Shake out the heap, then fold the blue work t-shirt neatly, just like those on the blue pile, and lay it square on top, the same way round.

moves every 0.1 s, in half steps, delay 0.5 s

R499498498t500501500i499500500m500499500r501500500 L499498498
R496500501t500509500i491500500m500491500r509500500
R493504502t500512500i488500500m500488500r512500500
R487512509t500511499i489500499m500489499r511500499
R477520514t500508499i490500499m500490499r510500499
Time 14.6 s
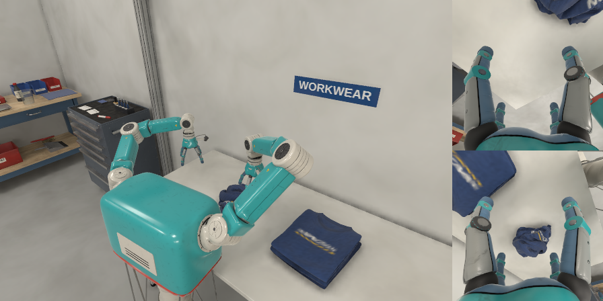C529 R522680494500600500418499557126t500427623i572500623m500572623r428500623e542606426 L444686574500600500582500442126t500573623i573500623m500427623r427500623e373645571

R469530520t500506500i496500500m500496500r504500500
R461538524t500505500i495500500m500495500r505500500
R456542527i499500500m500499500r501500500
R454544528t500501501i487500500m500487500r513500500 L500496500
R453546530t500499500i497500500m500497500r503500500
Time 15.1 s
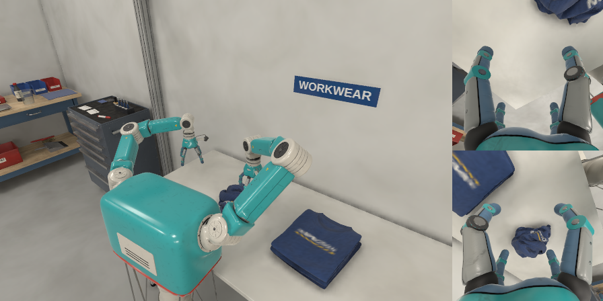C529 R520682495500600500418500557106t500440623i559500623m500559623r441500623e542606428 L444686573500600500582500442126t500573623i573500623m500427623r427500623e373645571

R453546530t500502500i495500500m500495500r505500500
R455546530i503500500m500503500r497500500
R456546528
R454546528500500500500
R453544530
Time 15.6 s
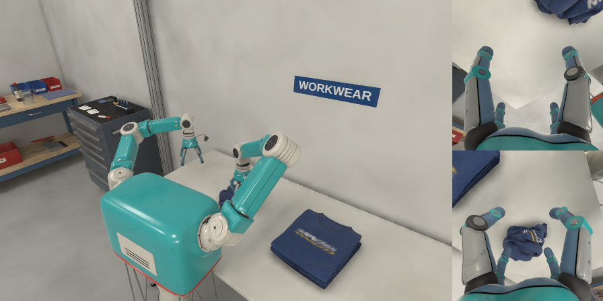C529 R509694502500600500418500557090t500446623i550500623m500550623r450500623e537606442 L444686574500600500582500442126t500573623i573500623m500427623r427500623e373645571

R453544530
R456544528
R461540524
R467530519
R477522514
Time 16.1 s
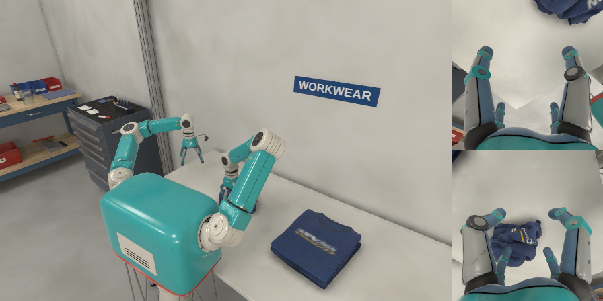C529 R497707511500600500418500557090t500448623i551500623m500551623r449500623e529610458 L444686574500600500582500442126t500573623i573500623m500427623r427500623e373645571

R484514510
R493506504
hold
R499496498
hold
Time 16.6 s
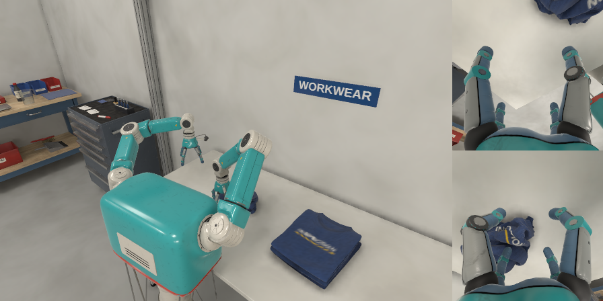C529 R487717517500600500418500557090t500448623i551500623m500551623r449500623e520617472 L444686574500600500582500442126t500573623i573500623m500427623r427500623e373645571

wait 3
R499494498
hold
hold
Rt500502500i499500500m500499500r501500500
R498498499500498500500t500503500i497500500m500497500r503500500
R498498501500496500500t500511499i485500499m500485499r515500499
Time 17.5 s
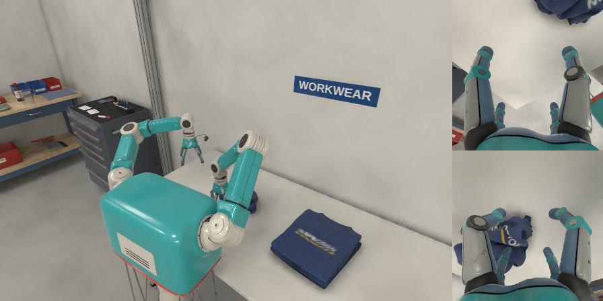C529 R485720519500600500418500557090t500448623i551500623m500551623r449500623e518619474 L444686574500600500582500442126t500573623i573500623m500427623r427500623e373645571

R497498503500490500500t500501500i498500500m500498500r502500500
R496500505500486500500t500510499i486500498m500486498r514500498
R495502509500482500500t500498500i504500500m500504500r496500500
R493504510500476500500i504500500m500504500r496500500
R493504510501474498500
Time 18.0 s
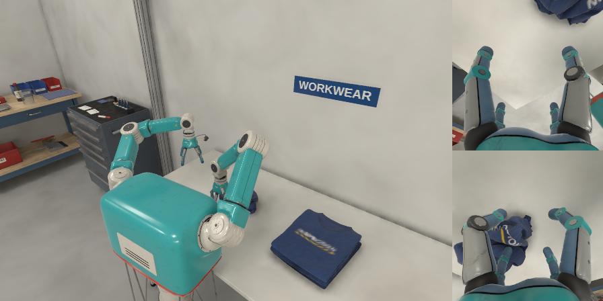C529 R485719519500600500417500556086t500450623i549500623m500549623r451500623e518619473 L444686574500600500582500442126t500573623i573500623m500427623r427500623e373645571

R495506509501474498500
R495510509500474500500
R495514509500474500500
R495516509500474500500
R495516509500474500500
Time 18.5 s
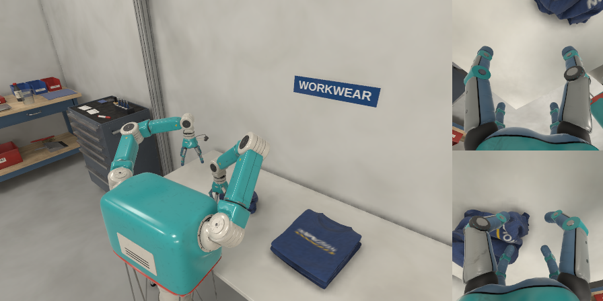C529 R484720521500600500409500541077t500454623i545500623m500545623r455500623e518621475 L444686574500600500582500442126t500573623i573500623m500427623r427500623e373645571

R496516507500474500500
R496518507500474500500
R498520508500474500500
R498524508500476500500
R498528506500480500500
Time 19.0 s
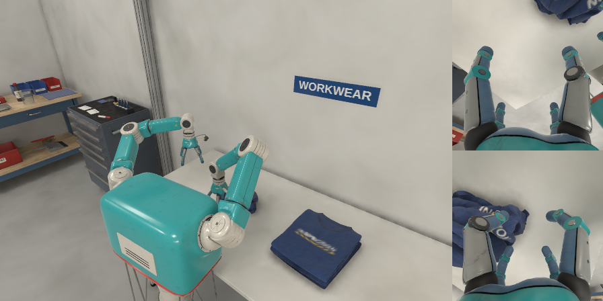C529 R483724524500600500402500518080t500453623i546500623m500546623r454500623e519626478 L444686574500600500582500442126t500573623i573500623m500427623r427500623e373645571

R498532506500484500500
R498540506502488501500
R498550506502490501500
R501548504500494500500
R501540502500494500500
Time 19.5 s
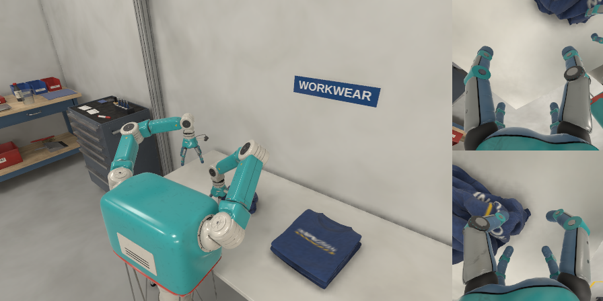C529 R482731526500600499400500494080t500453623i546500623m500546623r454500623e519633482 L444686574500600500582500442126t500573623i573500623m500427623r427500623e373645571

R500526500
R498514499
R498506499
hold
hold
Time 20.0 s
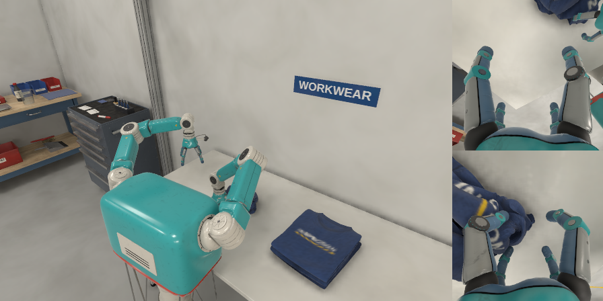C529 R482743528500600500401500485080t500453623i546500623m500546623r454500623e518642486 L444686574500600500582500442126t500573623i573500623m500427623r427500623e373645571

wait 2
Rt500500501
R500500500
R500502500
Rt500501500
hold
R499500498
hold
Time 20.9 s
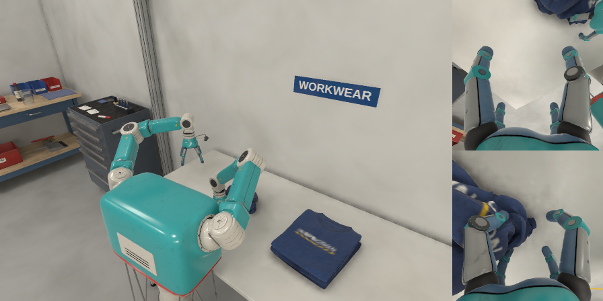C529 R482746528500600500401500483080t500453623i546500623m500546623r454500623e518645487 L444686574500600500582500442126t500573623i573500623m500427623r427500623e373645571

R499502498
hold
hold
R500500500
Rt500499499
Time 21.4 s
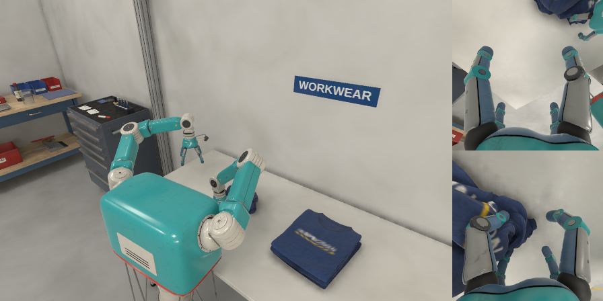C529 R482747528500600500401500483079t500454623i546500623m500546623r454500623e517645487 L444686574500600500582500442126t500573623i573500623m500427623r427500623e373645571

R501502498
Rr499500501
hold
R498500499
Rt500500501
R501500498r501500500
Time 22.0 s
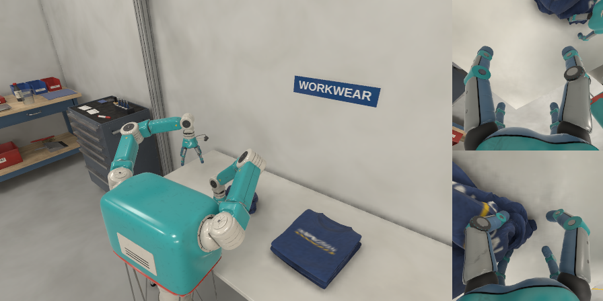C529 R482748528500600500401500483079t500454623i546500623m500546623r453500623e517646487 L444686574500600500582500442126t500573623i573500623m500427623r427500623e373645571

R501500498
hold
hold
R499502498
R499504498r501500499
R499506498
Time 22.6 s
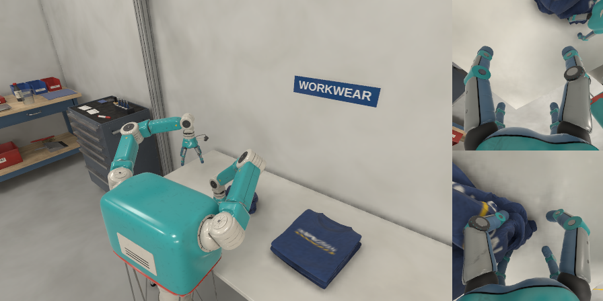C529 R482748528500600500401500483080t500453623i546500623m500546623r452500624e517646487 L444686574500600500582500442126t500573623i573500623m500427623r427500623e373645571

R500508500
Rr501500500
R499502498
hold
R499504498r501500501
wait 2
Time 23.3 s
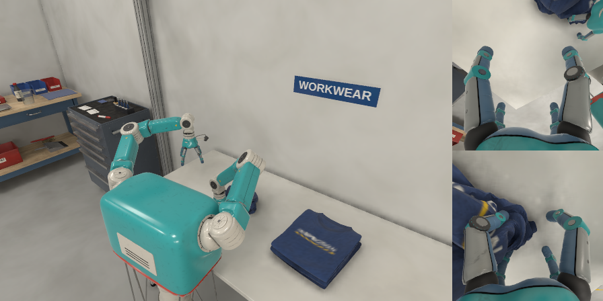C529 R482749528501600500401501483080t500453623i546500623m500546623r453500623e517647488 L444686574500600500582500442126t500573623i573500623m500427623r427500623e373645571

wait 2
R499502498t500505500i495500500m500495500r505500500
hold
Rt500505500i495500500m500495500r505500500
Rt500505500i495500500m500495500r505500500
Rt500505500i495500500m500495500r505500500
Rt500505500i495500500m500495500r505500500
Rt500505500i495500500m500495500r505500500
Rt500505500i495500500m500495500r505500500
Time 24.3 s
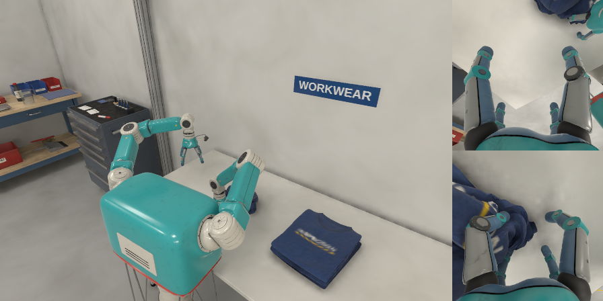C529 R482749528501600500401501484077t500455623i544500623m500544623r455500623e517646488 L444686574500600500582500442126t500573623i573500623m500427623r427500623e373645571

Rt500505500i495500500m500495500r505500500
Rt500505500i495500500m500495500r505500500
Rt500505500i495500500m500495500r505500500
Rt500505500i495500500m500495500r505500500
Rt500505500i495500500m500495500r505500500
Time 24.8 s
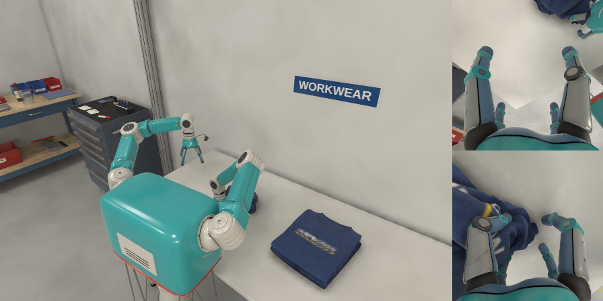C529 R482749528501600500401501483065t500459623i537500623m500537623r459500623e517646488 L444686574500600500582500442126t500573623i573500623m500427623r427500623e373645571

Rt500505500i495500500m500495500r505500500
Rt500506500i495500500m500495500r506500500
Ri495500500m500495500
R497502495t500503500i495500500m500495500r506500500
Rt500500499i495500500m500495500r506500499
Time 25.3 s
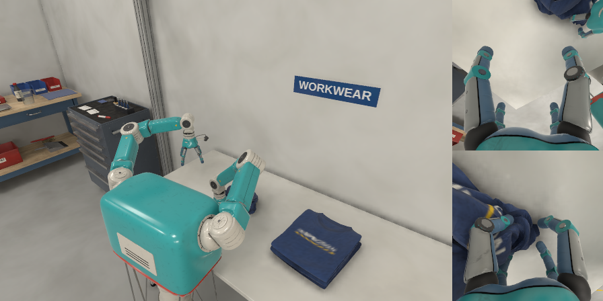C529 R482749529501600500401501483054t500462623i530500623m500530623r463500623e517646488 L444686574500600500582500442126t500573623i573500623m500427623r427500623e373645571

Ri495500500m500495500r506500499
Ri495500500m500495500r506500500
R499502498t500500501i495500500m500495500
Rt500499501i495500500m500494500r506500500
Ri494500499m500494499r507500499
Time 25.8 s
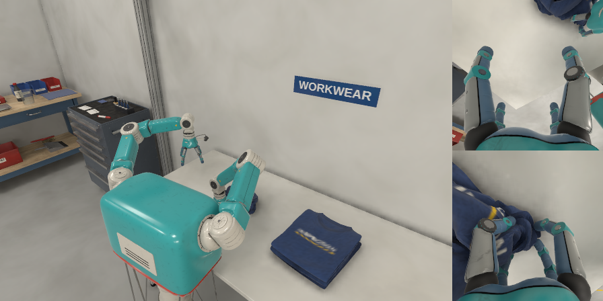C529 R482749528501600500401501483044t500465624i523500623m500523623r466500624e517646488 L444686574500600500582500442126t500573623i573500623m500427623r427500623e373645571

Ri494500499m500494499r507500499
Ri494500499m500493499r507500499
Ri494500499r507500499
Ri493500499m500493499r507500499
Ri493500499m500493499r507500499
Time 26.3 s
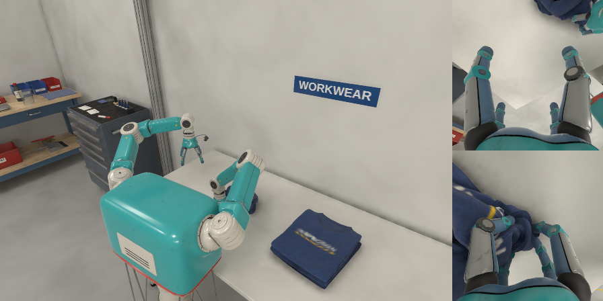C529 R482749528501600500401501483040t500464623i517500624m500517624r469500624e517646488 L444686574500600500582500442126t500573623i573500623m500427623r427500623e373645571

Ri492500499m500492499
Ri497500499m500491499r506500500
Ri497500498m500492500r505500500
Rm500496498r506500500
Rm500497497r507500500
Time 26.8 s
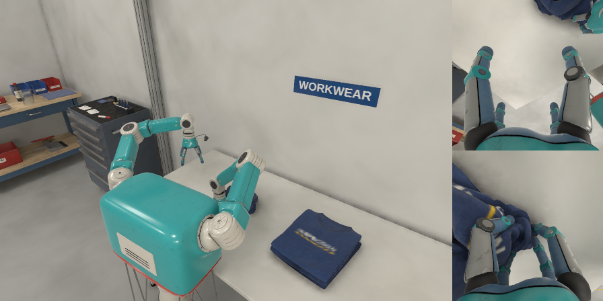C529 R482749528501600500401501483035t500463623i513500624m500512624r474500624e517646488 L444686574500600500582500442126t500573623i573500623m500427623r427500623e373645571

Rr507500499
Rr508500499
Rr509500499
Rt500506498i490500495m500489494r510500495
Rt500516496i477500487m500476485r522500487
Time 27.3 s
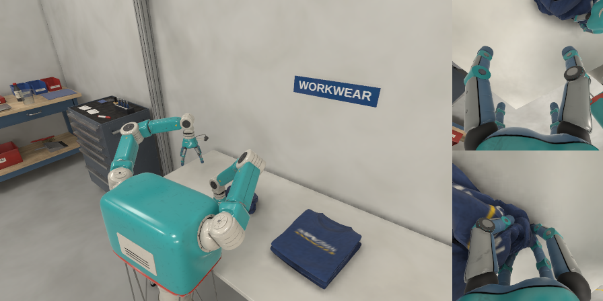C529 R482749528501600500401501483032t500463624i513500625m500508627r480500624e517646488 L444686574500600500582500442126t500573623i573500623m500427623r427500623e373645571

Rt500524492i468500476m500467474r531500477
Rt500523491i466500473m500465470r532500476
Rt500518492i464500472m500461472r532500476
R497502497m500459473
Rm500458472r532500477
Rt500514494i462500470m500458469r527500479
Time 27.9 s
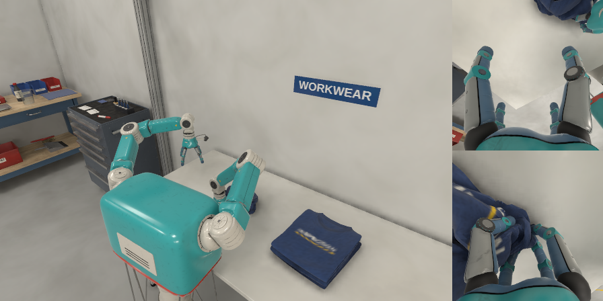C529 R482749528501600500401501483030t500465623i511500624m500508625r485500624e517646488 L444686574500600500582500442126t500573623i573500623m500427623r427500623e373645571

R499504498i461500470m500459467r527500479
Rm500458466r528500478
R499502498t500514493i460500469
hold
Rr528500477
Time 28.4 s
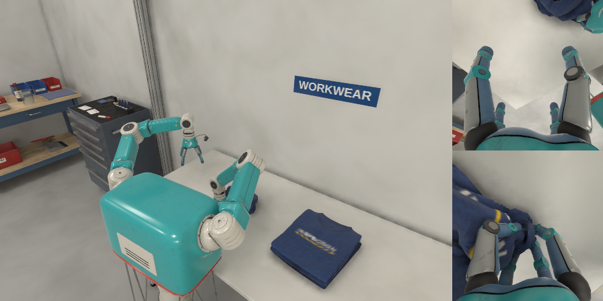C529 R482749528501600500401501483013t500478619i512500625m500504627r494500620e517647488 L444686574500600500582500442126t500573623i573500623m500427623r427500623e373645571

hold
hold
hold
hold
R499502498
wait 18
R499496498 L496496499501500498500
R501486498502498501500 L496492501499500496500
R500468500504498499500 L493486502498502493500
R503450503504500499500t500514493 L489480501497502489500
R505434504507500498500i459500468 L485474502498502485500
R505422504509500498500r529500477 L484470504497502482500
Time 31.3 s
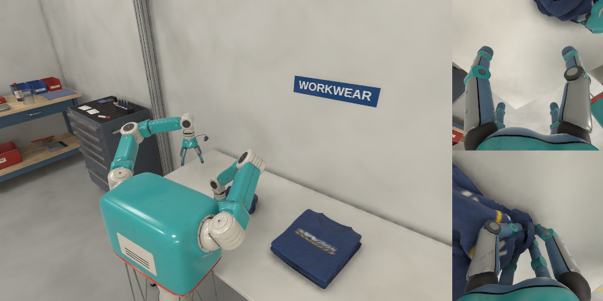C529 R482749528500600500401500483011t500479620i512500625m500504627r494500621e517647488 L444686574500600500582500442126t500573623i573500623m500427623r427500623e373645571

R507416504509500498500 L484468506495502482500
R507414504509500498500i458500468 L482466505495504482500
R507412506509498498500t500514493 L482466505495504482500
R507412506509498498500i457500468r529500476 L482468505496502480500
R508412507509500498500i456500469 L484468506496502480500
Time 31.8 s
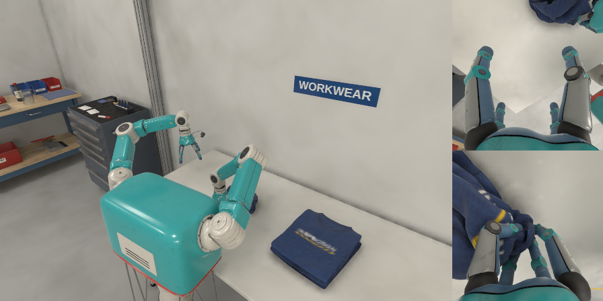C529 R483738529501600504402502483010t500480620i512500626m500504627r494500621e519639485 L442682575510599498580491441126t500573623i573500623m500427623r427500623e368645570

R508414507511500499500i455500469 L482468505495502482500
R509414505515500498500i456500468r530500476 L482466505496502480500
R507416504518500497500t500514493i456500467 L482468503496504480500
R508414507522500496500i456500465 L482468505495504482500
R510414509525500495500i455500465 L484466506495502482500
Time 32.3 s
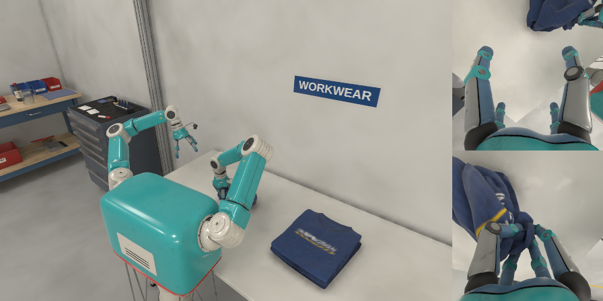C529 R486715531502599513402504482010t500480620i511500627m500504627r494500622e521625476 L438674576527596493576474440126t500573623i573500623m500427623r427500623e357645568

R510414509525500495500t500515492i455500465 L484468506496502480500
R508414509526500495500i454500465 L482468505498502480500
R508416509526500495500 L482468505498502480500
R510414509525500495500 L482468505495504482500
R512416510525500495500 L484468506495504482500
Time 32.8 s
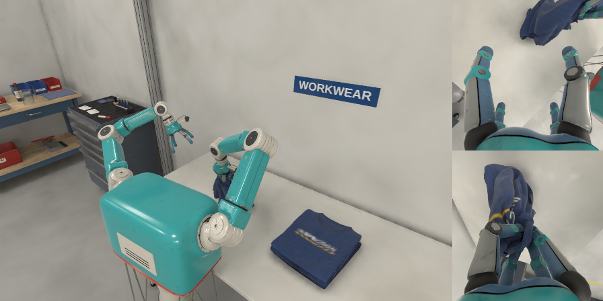C529 R488692534505596529402510484009t500481620i509500628m500502626r494500622e523613465 L434665578543589488568459439126t500573623i573500623m500427623r427500623e348645564

R511416512526500495500 L484468506496502480500
R508416509526500495500i453500464r531500475e496476459 L482468505496502480500
R508414509526500495500e493478460 L482468505495502482500
R506414508525500495500e494482465 L484468506496502480500
R507414506524500497500e495484467 L484470506496504480500
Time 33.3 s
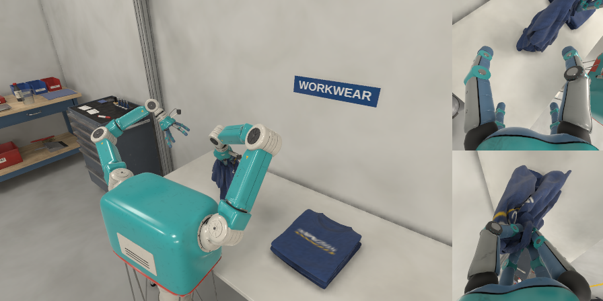C529 R491669538509586550402517487008t500481620i510500629m500502626r494500622e524603453 L430657579558579483558445440126t500573623i573500623m500427623r427500623e341646561

R507414506526500497500 L482470505495504482500
R505414504526500495500 L482468505495502482500
R501416502525500495500 L484468506496502480500
R501414502522500496500 L484468506496502480500
R502414501518500497500 L484470506497504482500
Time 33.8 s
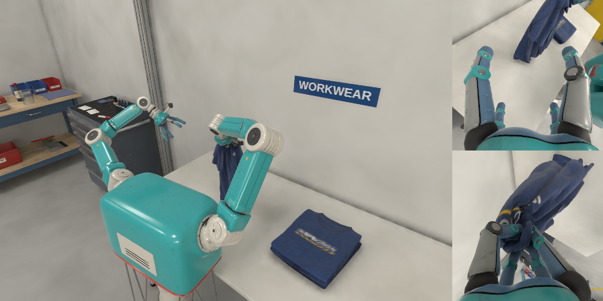C529 R494647541512572569403524491008t500481620i510500629m500502626r494500622e523598442 L426649581572566479545433441126t500573623i573500623m500427623r427500623e335646557

R500414500518500497500 L484468506498504480500
R500416500518500497500e503500497 L484470504496502480500
R500414500516500496500 L482468505496502480500
R502414501516500496500 L484470506495504482500
R499414502516500496500 L484470506495504482500e492498491
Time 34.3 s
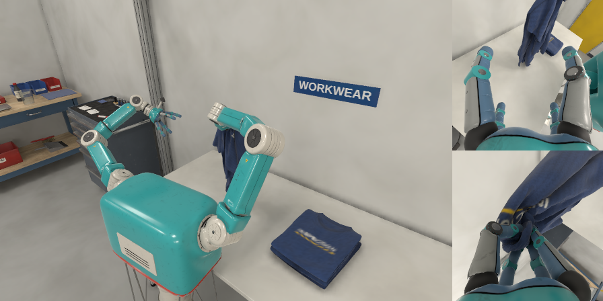C529 R495623543514555583404528497008t500481620i510500629m500502626r494500622e522594435 L422640583582552474531423443126t500573623i573500623m500427623r427500623e331646554

R498414501516500496500i452500464 L484470504495502482500
R498414499518500497500 L484468504496502480500
R501414498518500497500 L484468506496502480500
R502414501515500498500 L484468506496502480500
R499414502515500498500 L484468506496504480500
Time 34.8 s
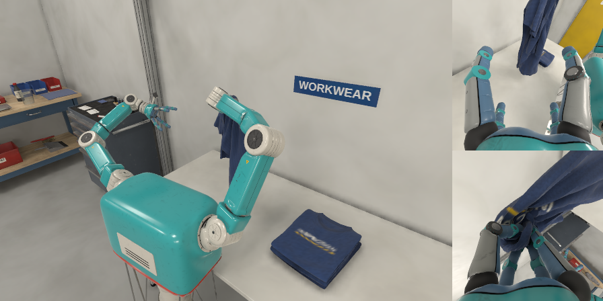C529 R496603543515543589405531501007t500481620i510500629m500502626r494500622e522594433 L418633584588537470516418445126t500573623i573500623m500427623r427500623e329647553

R498414499518500497500 L484470506495504482500
R498414499518500497500 L484470506497502482500
R501412498518500497500 L486470504498502480500
R500414500518500497500 L484470504496504480500
R498414499518500497500 L484470504495504482500
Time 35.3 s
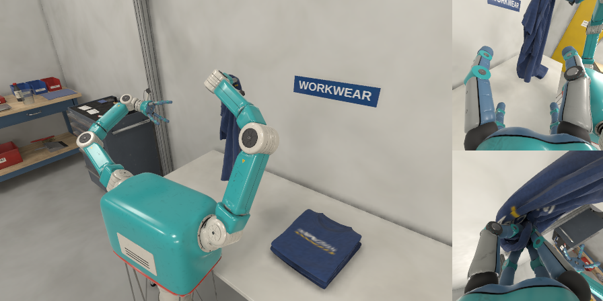C529 R496580544516530594406533506007t500481620i510500629m500502626r494500622e518592434 L414624586593519467499414449126t500573623i573500623m500427623r427500623e327647551

R498416499516500496500 L486470506495502482500
R498416499515500498500 L486470504495502482500
R498428499513500498500 L487474502496502484500
R500442500511500497500 L489478503498502487500
R500460500509500498500 L493484502498502491500
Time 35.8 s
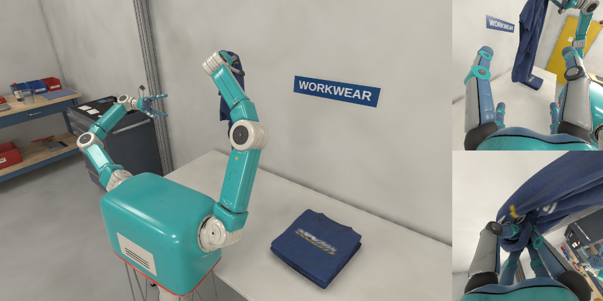C529 R497554544517513598407534511007t500481620i510500629m500502626r494500622e511591439 L410616587593499463480414453126t500573623i573500623m500427623r427500623e327648551

R500474500506500500500 L496490501499500496500
hold
R499492498
hold
hold
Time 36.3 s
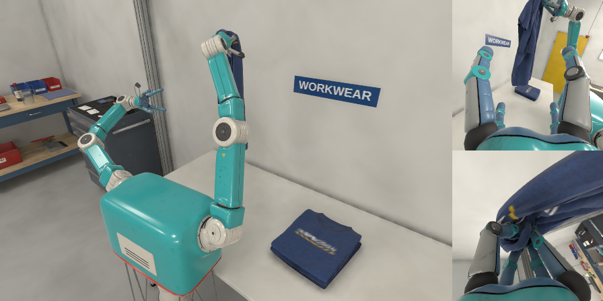C529 R496536544517502599407534515007t500481620i510500629m500502626r494500622e498592448 L406609589591484462467416457126t500573623i573500623m500427623r427500623e327649552

hold
hold
L499496496
L499494496
hold
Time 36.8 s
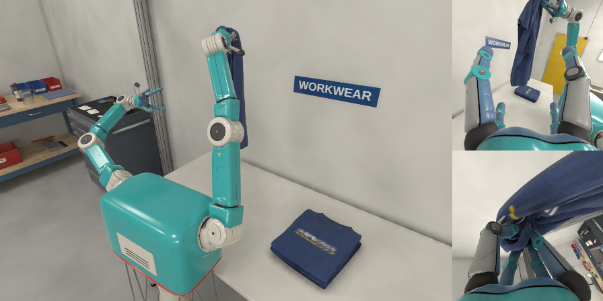C529 R497534544517500599407534516007t500481620i510500629m500502626r494500622e493593451 L406608589591483462467416457126t500573623i573500623m500427623r427500623e327649552

hold
hold
hold
hold
hold
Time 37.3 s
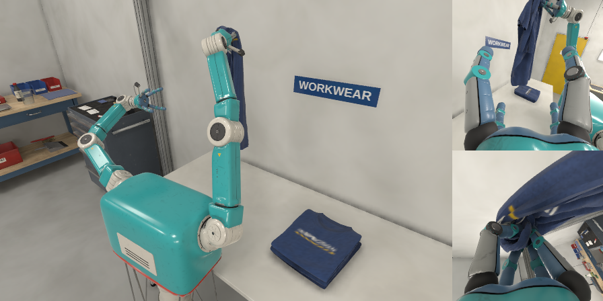C529 R497534544517500599407534516007t500481620i510500629m500502626r494500622e493593451 L406608589591483462467416457126t500573623i573500623m500427623r427500623e327649552

hold
hold
hold
hold
hold
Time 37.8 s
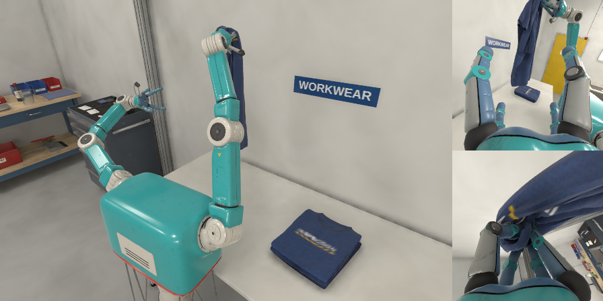C529 R497534545517500599407534516007t500481620i510500629m500502626r494500622e493593451 L406608589591483462467416457126t500573623i573500623m500427623r427500623e327649552

hold
R499512498
R499530498
R505540497
R502540499e544492459
R498540501
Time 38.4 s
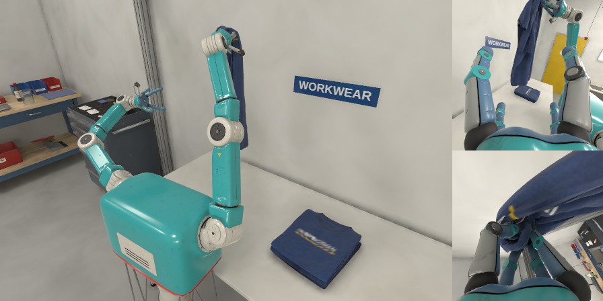C529 R497534545517500599407534516007t500481620i510500629m500502626r494500622e493593451 L406608589591483462467416457126t500573623i573500623m500427623r427500623e327649552

R498538499
R501538496
R502538499
R500538500
R500538500e526506489
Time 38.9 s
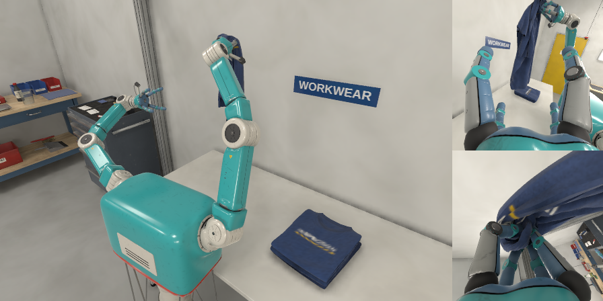C529 R497542545517500599407534516007t500481620i510500629m500502626r494500622e506591442 L406608589591483462467416457126t500573623i573500623m500427623r427500623e327649552

R501538498e531510495
R501538498e530510497
R501532498e526508497
R499518498e515506500
R499496498
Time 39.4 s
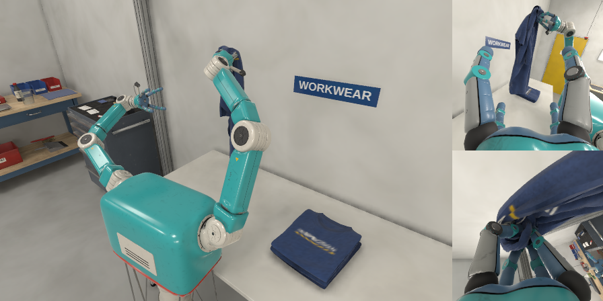C529 R497554545516500599407534515007t500481620i510500629m500502626r494500622e512591435 L406608589591483462467416457126t500573623i573500623m500427623r427500623e327649552

R495460494
R490430491
R489414488
R491414489
R491414489
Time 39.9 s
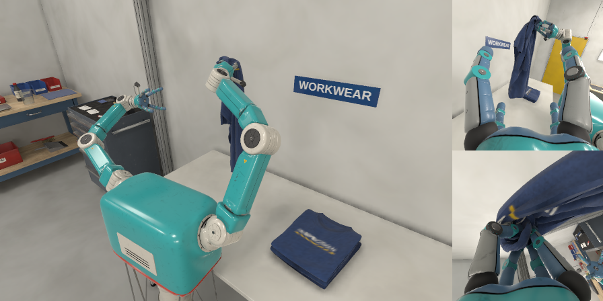C529 R497563545516500599407534515007t500481620i510500629m500502626r494500622e519593434 L406608589591483462467416457126t500573623i573500623m500427623r427500623e327649552

R492426491
R493456494
R499494498
R508536502
R514566508502502501500
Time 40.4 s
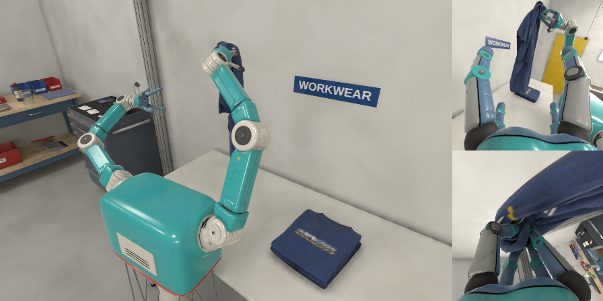C529 R496546543516501599407534515007t500481620i510500629m500502626r494500622e511592440 L406608589591483462467416457126t500573623i573500623m500427623r427500623e327649552

R512580510
R509582511
R507580511e538506472
R509580511e530506476
R508578509
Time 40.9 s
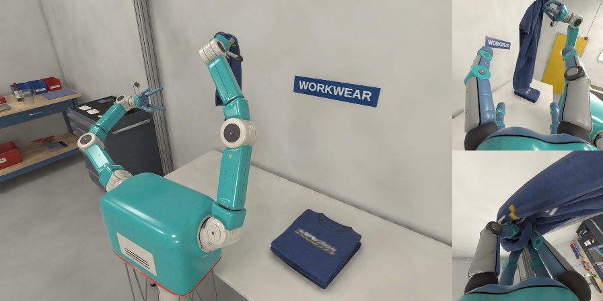C529 R495541543516500599407534515007t500481620i510500629m500502626r494500622e506591443 L406608589591483462467416457126t500573623i573500623m500427623r427500623e327649552

R507552506
R501516502
R492460491
R483412480
R481386473
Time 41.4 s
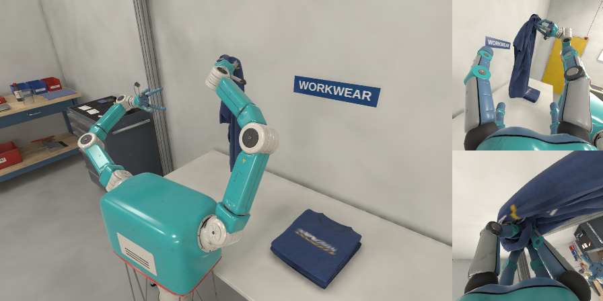C529 R498564546517500599407534516007t500481620i510500629m500502626r494500622e519593434 L406608589591483462467416457126t500573623i573500623m500427623r427500623e327649552

R481384473
R482390476
R488430486 L498498499
R495476494
R507532504
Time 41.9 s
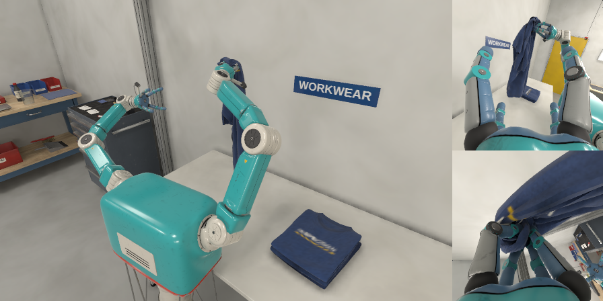C529 R498562546517500599407534516007t500481620i510500629m500502626r494500622e518593435 L406608589591483462467416457126t500573623i573500623m500427623r427500623e327649552

R515578513e555502462
R518604518e558506459
R514608517
R512606516
R512598516
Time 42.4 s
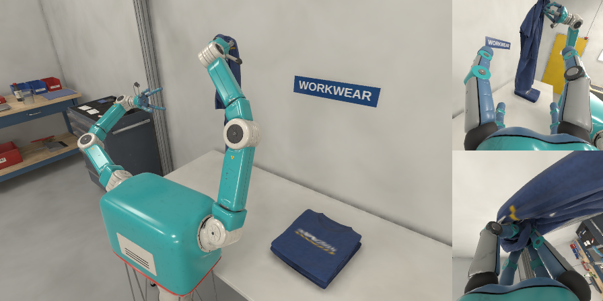C529 R494541541517501599407534515007t500481620i510500629m500502626r494500622e507591441 L406608589591483462467416457126t500573623i573500623m500427623r427500623e327649552

R507560511
R500510500
R488458486e497500503
R482430476
R487446481
